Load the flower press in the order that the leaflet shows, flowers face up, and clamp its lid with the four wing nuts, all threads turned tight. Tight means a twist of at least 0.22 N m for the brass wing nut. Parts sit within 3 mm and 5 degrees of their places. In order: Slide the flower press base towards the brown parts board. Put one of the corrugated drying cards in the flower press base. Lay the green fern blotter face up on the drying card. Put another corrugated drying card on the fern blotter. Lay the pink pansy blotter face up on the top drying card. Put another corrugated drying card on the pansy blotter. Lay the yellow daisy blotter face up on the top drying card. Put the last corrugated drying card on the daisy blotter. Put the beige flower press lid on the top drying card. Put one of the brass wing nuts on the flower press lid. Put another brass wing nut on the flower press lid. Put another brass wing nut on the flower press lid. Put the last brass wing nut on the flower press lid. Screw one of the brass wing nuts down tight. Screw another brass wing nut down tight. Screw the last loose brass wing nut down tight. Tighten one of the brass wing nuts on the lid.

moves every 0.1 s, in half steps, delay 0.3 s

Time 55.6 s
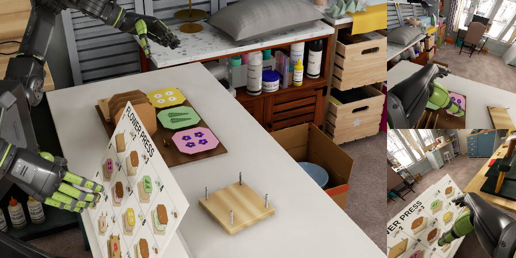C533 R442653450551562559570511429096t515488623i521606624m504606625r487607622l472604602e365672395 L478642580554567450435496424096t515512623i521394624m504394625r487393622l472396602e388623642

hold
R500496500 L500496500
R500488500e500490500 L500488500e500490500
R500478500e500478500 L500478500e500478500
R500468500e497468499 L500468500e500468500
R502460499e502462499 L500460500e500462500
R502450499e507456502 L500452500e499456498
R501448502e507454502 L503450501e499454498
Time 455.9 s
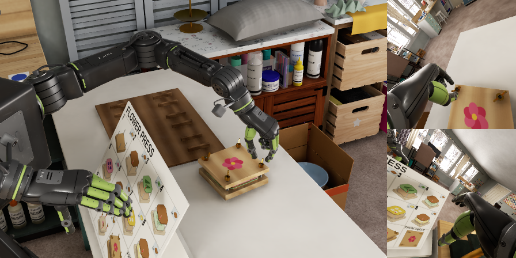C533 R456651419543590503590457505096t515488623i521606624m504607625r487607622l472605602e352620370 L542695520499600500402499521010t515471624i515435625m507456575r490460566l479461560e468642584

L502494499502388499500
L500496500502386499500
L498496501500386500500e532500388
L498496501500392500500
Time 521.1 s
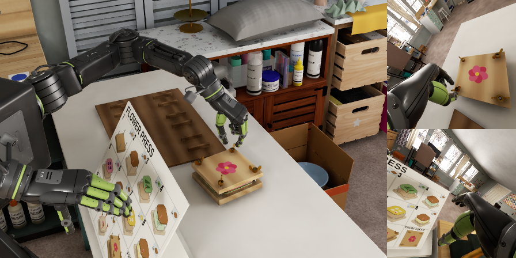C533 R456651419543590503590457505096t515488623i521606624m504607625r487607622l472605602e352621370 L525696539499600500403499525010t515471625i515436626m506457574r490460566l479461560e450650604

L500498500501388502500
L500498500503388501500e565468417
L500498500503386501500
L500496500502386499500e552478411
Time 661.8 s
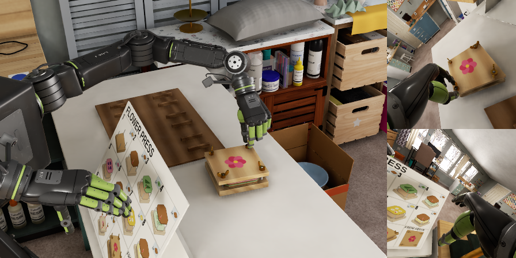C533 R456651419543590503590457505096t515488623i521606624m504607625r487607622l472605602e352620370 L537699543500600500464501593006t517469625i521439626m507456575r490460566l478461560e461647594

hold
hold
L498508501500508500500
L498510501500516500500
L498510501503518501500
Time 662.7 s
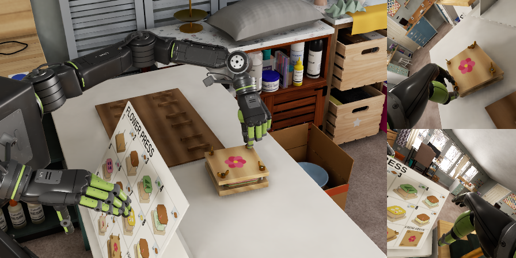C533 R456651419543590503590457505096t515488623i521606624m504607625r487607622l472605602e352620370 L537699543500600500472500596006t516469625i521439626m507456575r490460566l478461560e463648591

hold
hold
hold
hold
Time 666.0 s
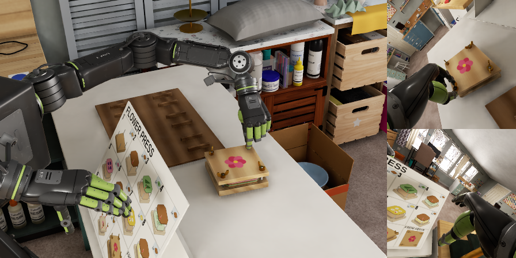C533 R456651419543590503590457505096t515488623i521606624m504607625r487607622l472605602e352620370 L537700543501600499476501597005t513468625i522440626m507456575r490460566l478461560e463648591

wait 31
L501498502501470502500t497499499i499500500
L501490502501440502500t499500500i499500500
L498484501499430498500t500502500i500498500e464488537
L497478497499436498500t501504500i501496500
L494476496499452498500t502505500i499496500
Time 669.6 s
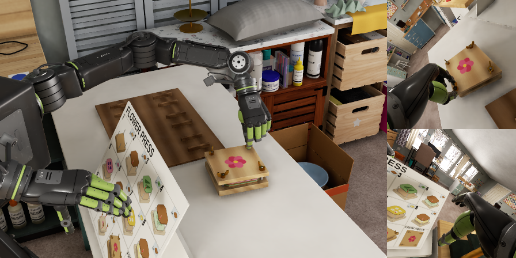C533 R456651419543590503590457505096t515488623i521606624m504607625r487607622l472605602e352620370 L537699544499600500455500589004t512468624i521440626m507456575r490460566l478461560e460648595

L492478494499464498500t502503500i497497500
L491482492500472500500t502501500i496499500
L489484487500472500500
L483482476501458502500t501499500i497500500
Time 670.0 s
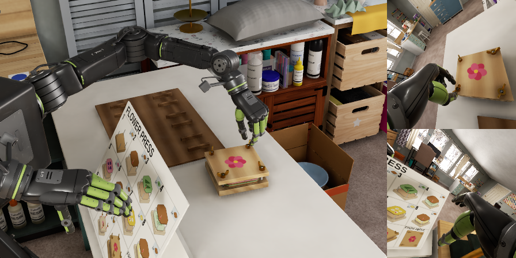C533 R456651419543590503590457505096t515488623i521606624m504607625r487607622l472605602e352620370 L537695543501600500425500566011t513472625i520436626m507456575r490460566l478461560e455646600

L478482467501442502500
L476484460500430500500
L475490458499424498500
L475492458499418498500
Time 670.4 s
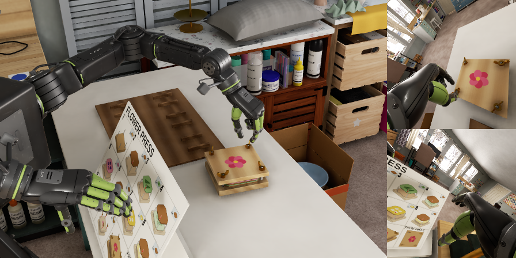C533 R456651419543590503590457505096t515488623i521606624m504607625r487607622l472605602e352620370 L534692539499600501408499540010t515471625i516435626m507456575r490460566l478461560e454645600

L473496456500412500500
L471498453501408502500
L471498453501408502500
L471496453500408500500e553462395
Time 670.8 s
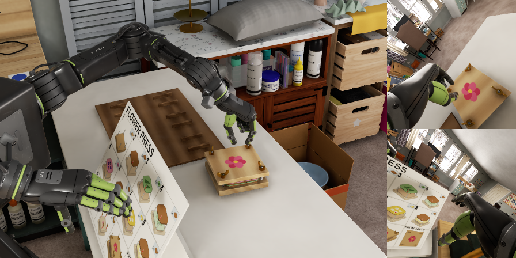C533 R456651419543590503590457505096t515488623i521606624m504607625r487607622l472605602e352620370 L529691532501600500401501489010t515471625i516435626m507456575r490460566l478461560e462640592

L472498455500408500500e546466392
L470496455501408502500e539478390
L468500456501410502500e527474392
L473502458500418500500e517478406
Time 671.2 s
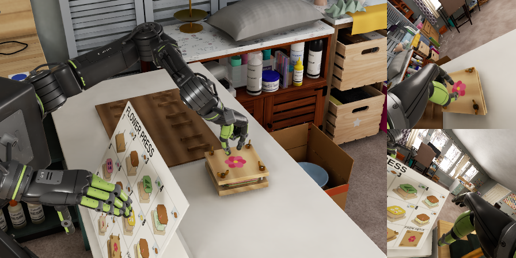C533 R456651419543590503590457505096t515488623i521606624m504607625r487607622l472605602e352620370 L523691522501600499430500429010t515471625i516435626m507456575r490460566l478461560e473633571

L478508465500432500500e510486423
L484516478498454501500e508498449
L492516490500474500500e504504473
L496512499
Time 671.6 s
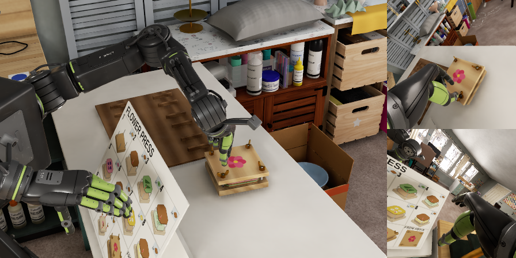C533 R456651419543590503590457505096t515488623i521606624m504607625r487607622l472605602e352620370 L517692512501600500490500401010t515471625i516435626m507456575r490460566l478461560e477629551

L496506501
L498500501498500501500
hold
hold
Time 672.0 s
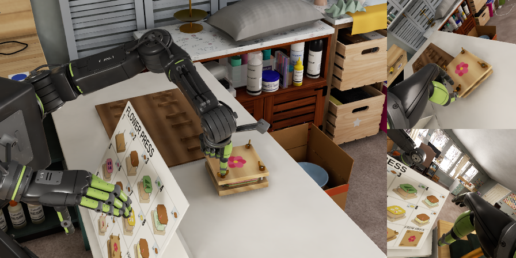C533 R456651419543590503590457505096t515488623i521606624m504607625r487607622l472605602e352620370 L516695510500600501502501400010t515471625i516435626m507456575r490460566l478461560e478630548

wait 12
Lt501496500i503503500
Li504504500
hold
Li503501500
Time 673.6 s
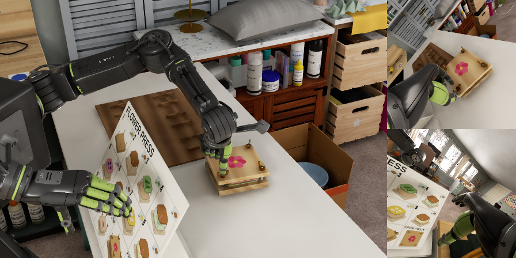C533 R456651419543590503590457505096t515488623i521606624m504607625r487607622l472605602e352620370 L516695510500600500502500400010t515471625i516435626m507456575r490460566l478461560e478630548

hold
Li501500500
hold
hold
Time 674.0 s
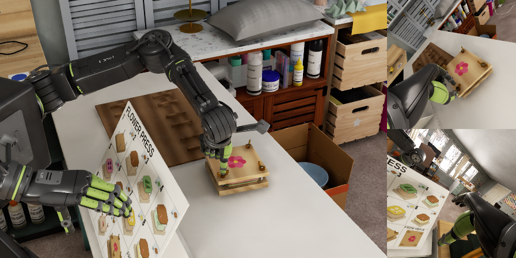C533 R456651419543590503590457505096t515488623i521606624m504607625r487607622l472605602e352620370 L516695510500600500502500400005t515467625i521439626m507456575r490460566l478461560e478630548

hold
L497512505
L495524510500508500500
L497520510500542500500
L497508505500576500500
L499500503500590500500e485484556
L499500503500592500500
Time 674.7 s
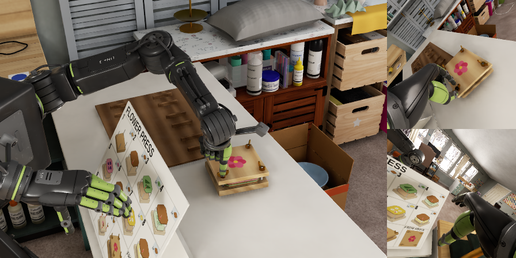C533 R456651419543590503590457505096t515488623i521606624m504607625r487607622l472605602e352620370 L515699511500600500496500400004t516467625i521439626m507456575r490460566l478461560e478631551

L498498501500584500500
L498500501500572500500t498499499i500501499
L498502501500550500500i500502499e489518548
L498504501500530500500t497499499i500504498
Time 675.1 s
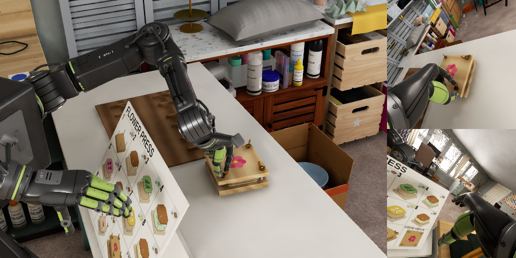C533 R456651419543590503590457505096t515488623i521606624m504607625r487607622l472605602e352620370 L516699512500600500435500424005t517468625i521438626m507456575r490460566l478461560e474629564

L498502501500516500500i501505498
Lt497498500i501506498
Lt496498500i500506499
hold
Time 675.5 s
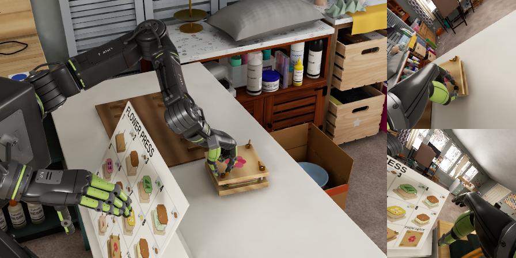C533 R456651419543590503590457505096t515488623i521606624m504607625r487607622l472605602e352620370 L516700512500600500414500450005t516468624i521439625m507456575r490460566l478461560e473632571

hold
L498502501500520500500
L498504501500540500500
L496504501500548500500
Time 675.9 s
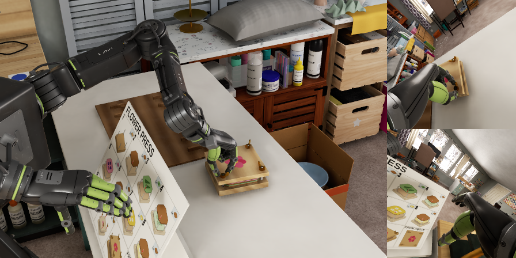C533 R456651419543590503590457505096t515488623i521606624m504607625r487607622l472605602e352620370 L516700512500600500413500450004t515468624i521440625m507456575r490460566l478461560e473632571

L496504501500550500500
L497504499501550502500t498499499i500499500
L497504499501550502500
L497504499498552501500
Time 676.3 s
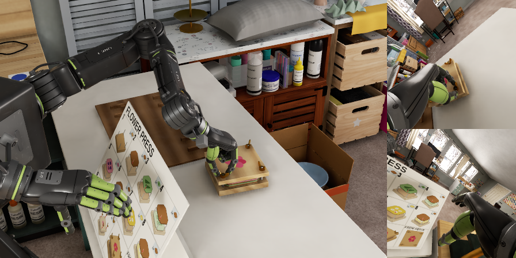C533 R456651419543590503590457505096t515488623i521606624m504607625r487607622l472605602e352620370 L516700512501600500402501480004t515468625i521440625m507456575r490460566l478461560e469634579

L497504499498548501500t497498500i501502500
L497504499500530500500t495498500i501505500
L497502499500512500500t495497501i502507500
hold
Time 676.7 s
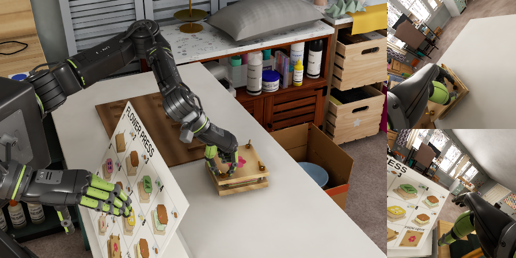C533 R456651419543590503590457505096t515488623i521606624m504607625r487607622l472605602e352620370 L516700512500600500401500515006t516468624i520437626m507456575r490460566l478461560e465638587

hold
hold
hold
hold
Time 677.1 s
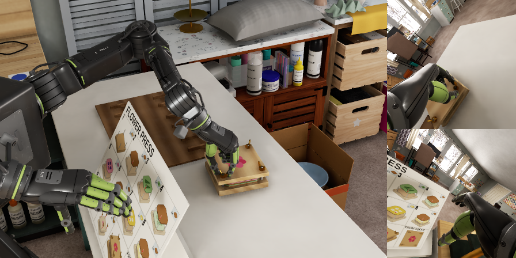C533 R456651419543590503590457505096t515488623i521606624m504607625r487607622l472605602e352620370 L517700512501600500402501520005t516468626i522438627m507456575r490460566l478461560e464638588

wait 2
L497506497501518502500
L497508497501534502500
L496508499500540500500
L496508499500540500500
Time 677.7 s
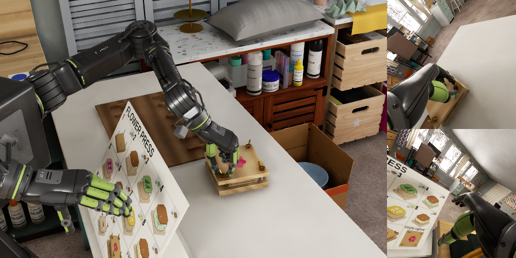C533 R456651419543590503590457505096t515488623i521606624m504607625r487607622l472605602e352620370 L517700512501600500403501524006t516468626i522438627m507456575r490460566l478461560e464639589

L495510497501542502500
L495510497501542502500t495498497i499498499
L495510497501540502500t493500496i498495500
L495510497501538502500t492502496i498494500
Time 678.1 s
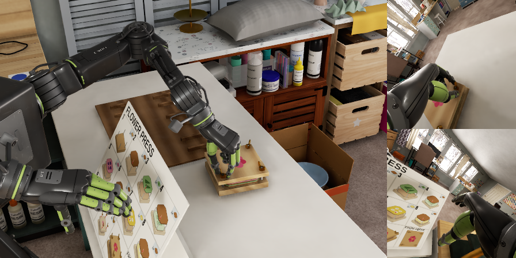C533 R456651419543590503590457505096t515488623i521606624m504607625r487607622l472605602e352620370 L517700512501600500416501554006t517469626i522438627m507456575r490460566l478461560e461641593

L497506499500526500500t492499496i501498499
Lt494498498i501501499
Lt496496500i501502499
hold
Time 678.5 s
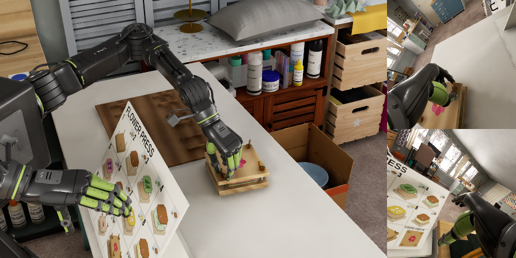C533 R456651419543590503590457505096t515488623i521606624m504607625r487607622l472605602e352620370 L516701511501600500429500571009t513469622i520433626m507456575r490460566l478461560e460643594

hold
hold
L500498500
Li501501499
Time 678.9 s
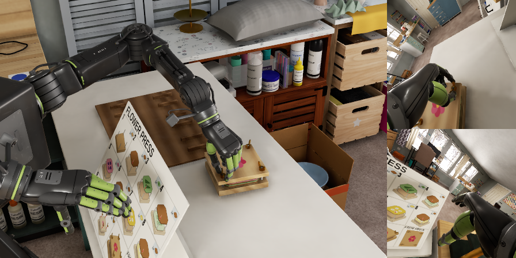C533 R456651419543590503590457505096t515488623i521606624m504607625r487607622l472605602e352620370 L516701511501600500430500571007t511467623i521433626m507456575r490460566l478461560e460643594

hold
Lt499497499i501502499
hold
hold
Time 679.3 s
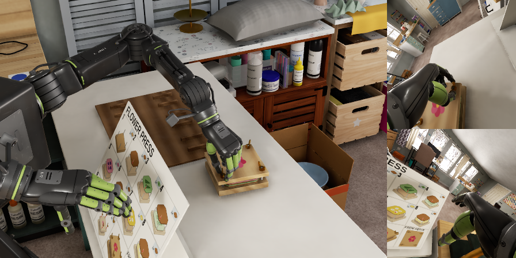C533 R456651419543590503590457505096t515488623i521606624m504607625r487607622l472605602e352620370 L516701511501600500430500571007t510467623i521434625m507456575r490460566l478461560e460643594

hold
L498492501500470500500t505499501i494500500m500500499l501500499
L498486501499440503500t506488497i496511497m500500497r500500498l501500498
L499482498498430501500t506477492i498522492r500500497l501500497
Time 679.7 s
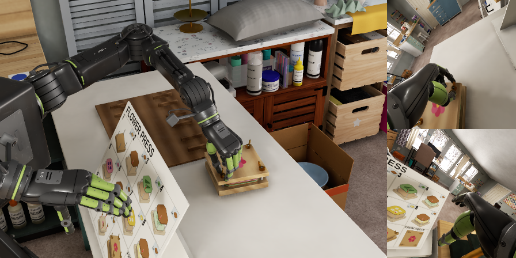C533 R456651419543590503590457505096t515488623i521606624m504607625r487607622l472605602e352620370 L516701511501600500428500569006t511466622i522434625m507456575r490460566l478461560e460643594

L499480496500436500500t504479491i502522491m500500497r500500497
L498478494500450500500t499515504i497491503m500500502r500500502l500500502
L496480495500464500500i498490504r500500502l500500502e514476474
L497488497502478499500r500500502e511484482
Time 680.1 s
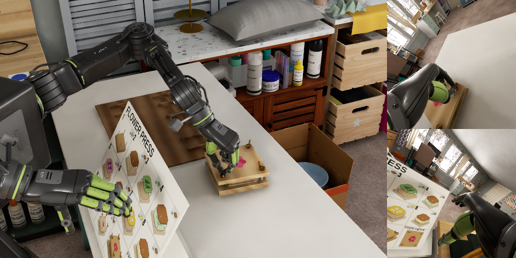C533 R456651419543590503590457505096t515488623i521606624m504607625r487607622l472605602e352620370 L516698511500600500404500528000t516455620i518445622m507456571r490460563l479461557e463640591

L497494499502486499500e508494487
L497500499500490500500
L498500501500492500500
hold
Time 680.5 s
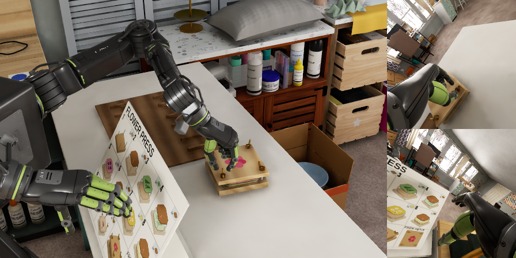C533 R456651419543590503590457505096t515488623i521606624m504607625r487607622l472605602e352620370 L516696511500600500401500513009t515470624i515436625m507456574r490460566l479461559e465637587

L498498501500498500500
hold
hold
hold
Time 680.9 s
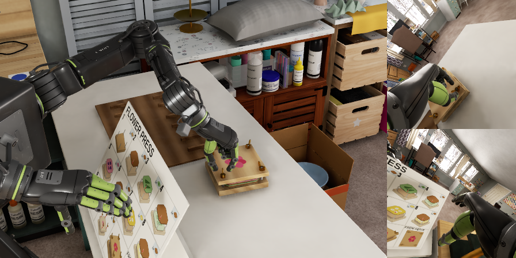C533 R456651419543590503590457505096t515488623i521606624m504607625r487607622l472605602e352620370 L516696511500600500400500509010t515471624i515436626m507456574r490460566l479461559e466637586

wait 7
Lt500496500i502501500
Li503504499
hold
Li503502500
hold
Li502500500
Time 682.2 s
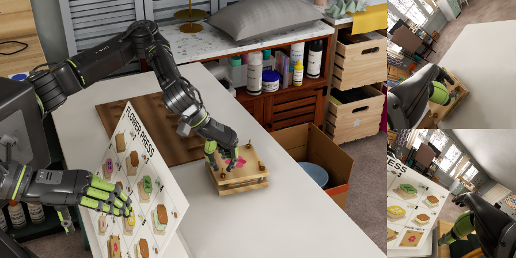C533 R456651419543590503590457505096t515488623i521606624m504607625r487607622l472605602e352620370 L516696511500600500400500509005t515468624i518439625m507456574r490460566l479461559e466637586

Li501500500
hold
hold
L501496504500528500500
L504498507500550500500
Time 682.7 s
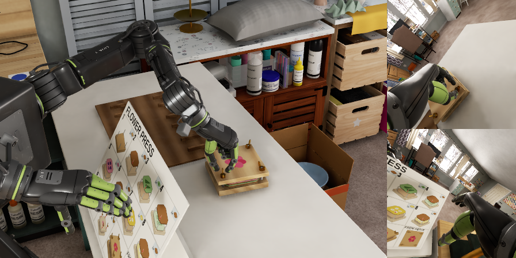C533 R456651419543590503590457505096t515488623i521606624m504607625r487607622l472605602e352620370 L516696511500600500400500509005t515467624i521439625m507456574r490460566l479461559e466637586

L503506508500538500500
L499516504500520500500
L498514501500538500500e490508514
L499508498500564500500e486510520
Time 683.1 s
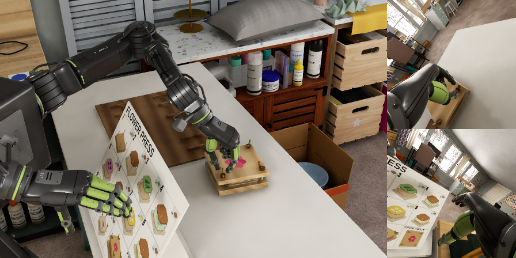C533 R456651419543590503590457505096t515488623i521606624m504607625r487607622l472605602e352620370 L517697512500600500405500532005t515467624i521439625m507456574r490460566l479461559e463640590

L502500499497572499500e488508515
L500498500497566499500
L500498500499550498500
L500502500500532500500
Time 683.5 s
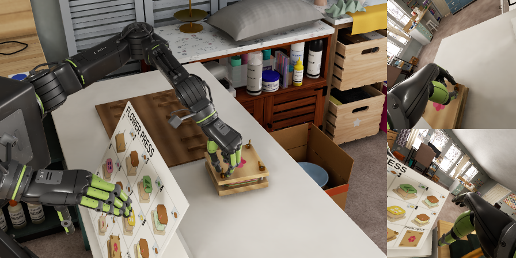C533 R456651419543590503590457505096t515488623i521606624m504607625r487607622l472605602e352620370 L517699511500600500425499566005t515467624i521439625m507456574r490460566l479461559e461642593

L500502500500516500500i500502500
L498500501500506500500t497497500i501503500
hold
Lt495495500i501504500
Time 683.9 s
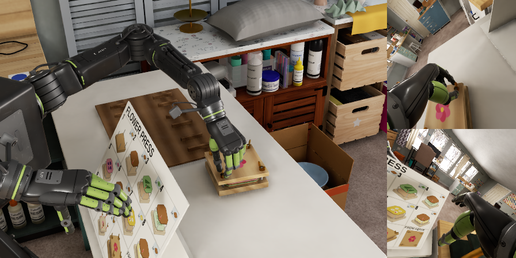C533 R456651419543590503590457505096t515488623i521606624m504607625r487607622l472605602e352620370 L517699511500600500445500583006t517469625i521438625m507456574r490460566l479461559e461643593

Lt495495499i501505499
L498502501500504500500t494494498i500505498
L497506499500514500500
L497508499502522499500
L498506501502526499500t494499499i500501500
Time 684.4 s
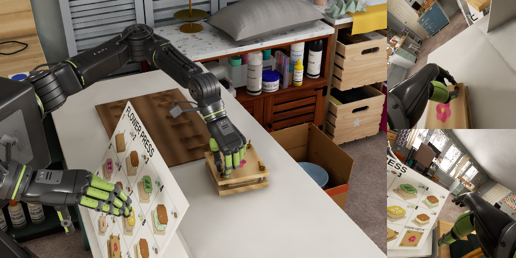C533 R456651419543590503590457505096t515488623i521606624m504607625r487607622l472605602e352620370 L517699511500600500446500584005t518468625i522439626m507456574r490460566l479461559e461643594

L498506501501524502500t492498498i500502499
L497506499501516502500t490497497i500503499
Lt489496497i501505498
Lt487494497i502506498
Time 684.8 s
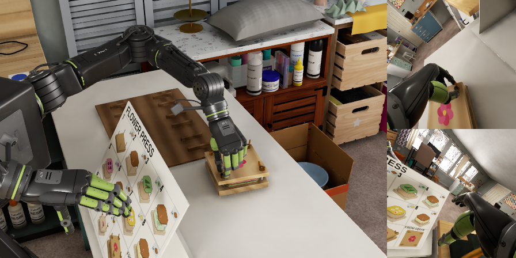C533 R456651419543590503590457505096t515488623i521606624m504607625r487607622l472605602e352620370 L517699511500600499461501592007t520469625i520438626m507456574r490460566l479461559e462644592

Lt486492498i502507499
hold
L496504501
hold
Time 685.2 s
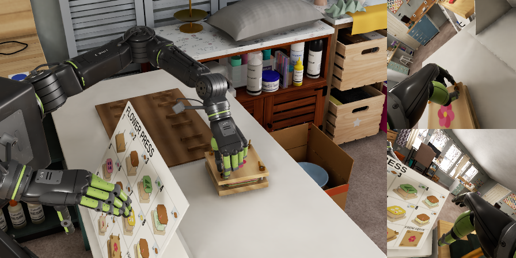C533 R456651419543590503590457505096t515488623i521606624m504607625r487607622l472605602e352620370 L518700511500600499462501592007t519469624i521438625m507456574r490460566l479461559e462644592

hold
hold
hold
hold
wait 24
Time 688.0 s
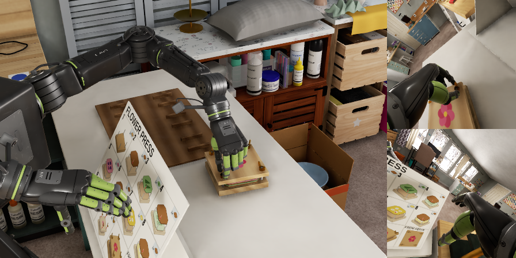C533 R456651419543590503590457505096t515488623i521606624m504607625r487607622l472605602e352620370 L518699511500600499462501592007t519469625i521438626m507456574r490460566l479461559e462644592

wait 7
L496502501503472501500t491497499i500501499
L496496499503442501500t496499500i500501500
L496488499500432500500t501501500i500499500
L497482499499436498500t503504500i500497500e497480499
L497478497499450498500t503503500
L493476498500466500500t499502500i497498500
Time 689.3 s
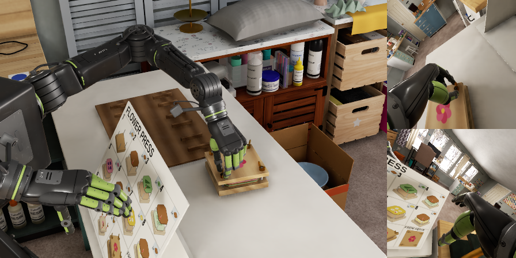C533 R456651419543590503590457505096t515488623i521606624m504607625r487607622l472605602e352620370 L517699511499600500433499574006t516469625i521438626m507456574r490460566l479461559e461642594

L491480505500484500500t497500500i496499500
L492482515
L487482536500502500500t498500500i497500500
L483480556500506500500
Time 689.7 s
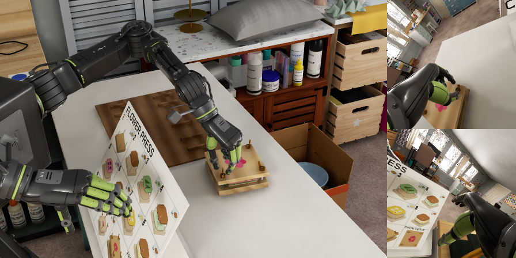C533 R456651419543590503590457505096t515488623i521606624m504607625r487607622l472605602e352620370 L517695511500600500416500554011t518472625i519435626m507456574r490460566l479461559e460640593

L477486575500506500500
L476496584500506500500
L477508575501506502500
L481516557501506502500
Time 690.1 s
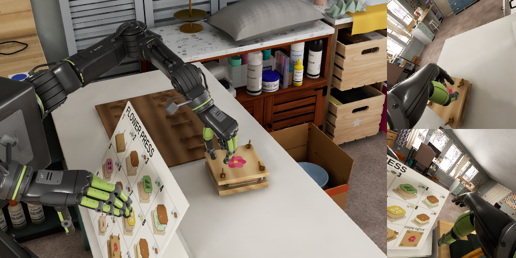C533 R456651419543590503590457505096t515488623i521606624m504607625r487607622l472605602e352620370 L514691523501600500417500555011t516472625i516435626m507456574r490460566l479461559e452645602

L490516533
L495514516
L497510505
hold
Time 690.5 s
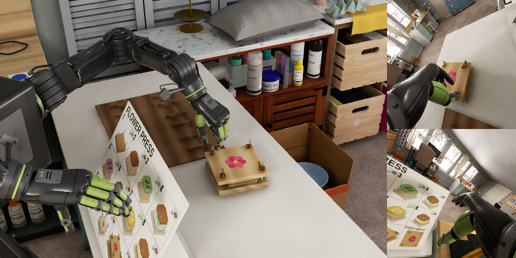C533 R456651419543590503590457505096t515488623i521606624m504607625r487607622l472605602e352620370 L510694536500600500419500558011t516472625i516435626m507456574r490460566l479461559e442652609

L499498498
hold
hold
hold
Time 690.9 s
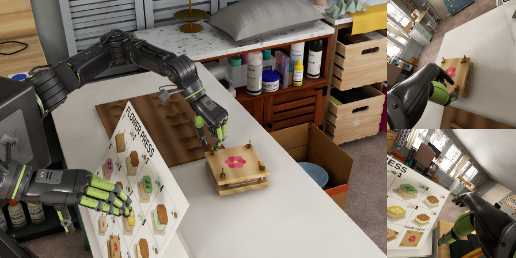C533 R456651419543590503590457505096t515488623i521606624m504607625r487607622l472605602e352620370 L510696537500600500419500558011t516472625i516435626m507456574r490460566l479461559e441653610

hold
hold
L499498498
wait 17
Lt499496500i503504500
hold
Lt500496500i503503500
Li503501500
hold
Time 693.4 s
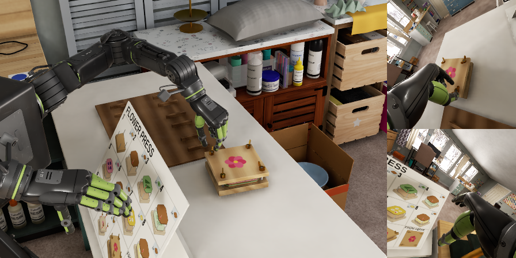C533 R456651419543590503590457505096t515488623i521606624m504607625r487607622l472605602e352620370 L510696537500600500419500558007t515469625i518438626m507456574r490460566l479461559e442653610

hold
hold
hold
hold
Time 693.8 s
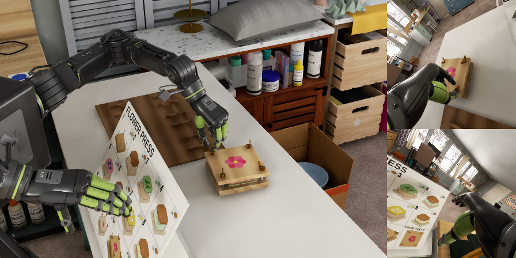C533 R456651419543590503590457505096t515488623i521606624m504607625r487607622l472605602e352620370 L510696537500600500419500558004t515467625i521439626m507456574r490460566l479461559e442653610

L504500505500502500500
L510504509500504500500
L507512508
L501518502499506498500
L500514500499534498500
L500506500500564500500
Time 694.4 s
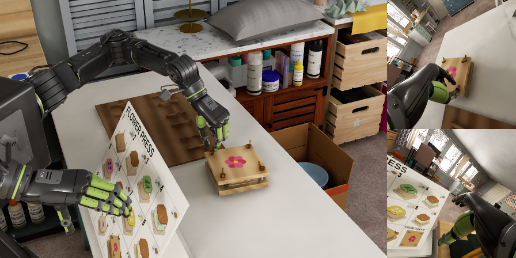C533 R456651419543590503590457505096t515488623i521606624m504607625r487607622l472605602e352620370 L511696538500600500420500560004t515467625i521439626m507456574r490460566l479461559e441653610

L499500498500572500500
L499500498499566498500
L501500497499550498500t500500499
L501502497500532500500t499500499
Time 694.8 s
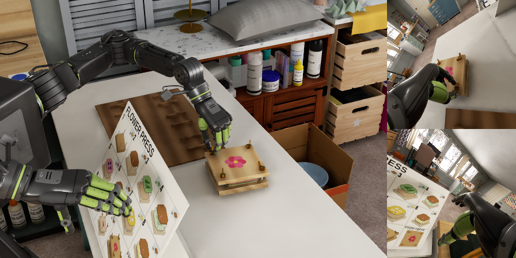C533 R456651419543590503590457505096t515488623i521606624m504607625r487607622l472605602e352620370 L512699538500600500442500582004t515467625i521439626m507456574r490460566l479461559e443652609

L500502500502516499500i500501499
Lt496497499
Lt495496499
Lt494495499i500502499
